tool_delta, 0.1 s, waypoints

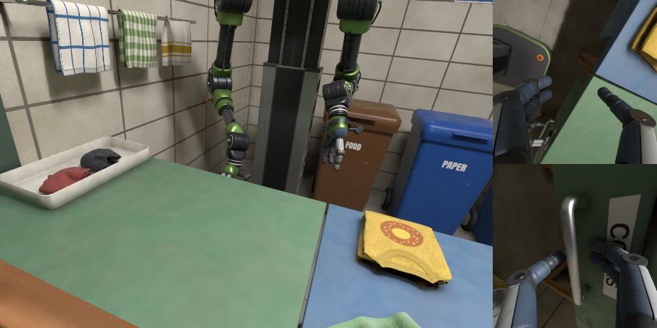R -54 582 913, -30 54 -78, -20 -84 -51, 37, tips 0 -25 145, 12 30 147, -12 30 146. L 314 365 834, 0 98 -18, 1 -18 -98, 69, tips 0 44 145, 12 -42 147, -12 -42 147. Base. Camera 1273, 4 43 90, 100 -8 0

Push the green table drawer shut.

R502504472500500500503t500500500i500503502m500502502 L500500500500500502501t500500500i500500500m500500500 B500500500
